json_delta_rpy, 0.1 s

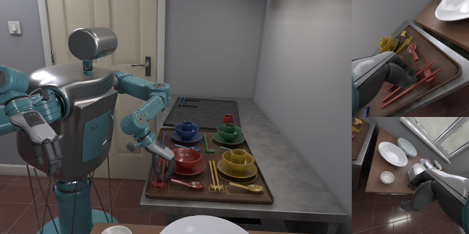R 331 -466 203, 0 0 -100, 94 -34 0, 48, tips 15 15 124, 21 78 126, 4 78 125. L 516 -137 21, 1 -3 -100, -93 -36 0, 1, tips 15 -38 124, 21 -53 125, 4 -54 125. Base. Camera 806 -939 553, -28 90 -34, 95 31 3

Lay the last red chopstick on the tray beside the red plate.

{"left": {"position": {"x": 0.9, "y": 0.3, "z": -0.3}, "grip": 0.00, "thumb": {"thumb_x": 0.3, "thumb_y": 4.6, "thumb_z": 1.6}, "index": {"index_x": 0.5, "index_y": -2.8, "index_z": 0.7}, "middle": {"middle_x": -0.2, "middle_y": -1.5, "middle_z": 0.6}}}
